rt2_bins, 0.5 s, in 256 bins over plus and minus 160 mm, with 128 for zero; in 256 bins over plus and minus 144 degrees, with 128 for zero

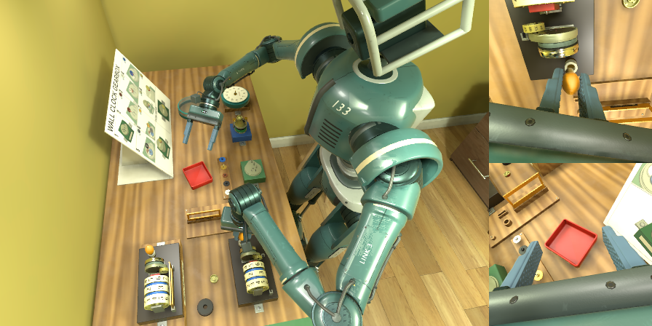R 456 -172 117, 40 72 -58, 87 -49 -1, 80. L 365 172 86, 1 -1 -100, 94 -33 1, 21. Base. Camera 448 543 912, -13 -60 -79, -98 18 2

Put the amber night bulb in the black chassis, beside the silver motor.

0 128 128 128 128 128 128 70 129 128 117 128 127 142 213 128 128 128
